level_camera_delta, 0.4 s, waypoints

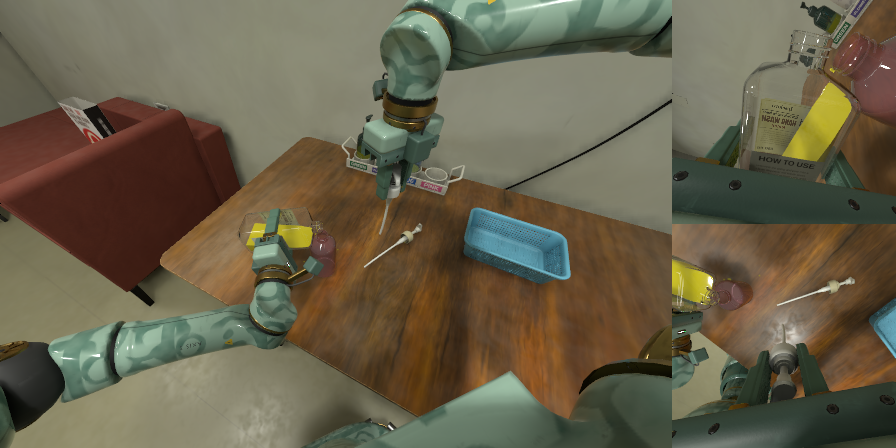R 97 276 334, 0 100 -1, 86 0 51, 30. L -121 412 363, -5 3 100, 21 98 -1, 72. Base. Head -20 48. Camera 554, 0 74 67, 100 0 0

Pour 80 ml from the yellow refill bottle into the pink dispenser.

R500500500500500500494 L502487500502500518494 B500500500 E501500
